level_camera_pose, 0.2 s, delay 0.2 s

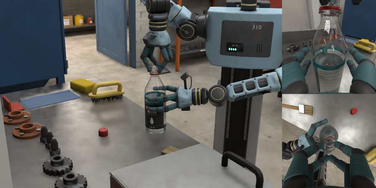R 56 376 1283, 0 100 0, -88 0 48, 22, tips 19 -18 130, 19 20 131, -19 5 126, -19 -6 126. L 48 487 1267, -98 11 17, 17 -1 99, 98, tips 19 57 131, 19 -57 131, -19 -57 131, -19 57 131. Camera 1497, 0 35 94, 100 0 0
R514594571500600500412500548022t500500500i500500500m500500500r500500500 L512622567402511517517499599098t500500500i500500500m500500500r500500500

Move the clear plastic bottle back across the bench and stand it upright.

R514593571500600499412500548007t500520491i500467484m500485492r500515492 Lr500501500
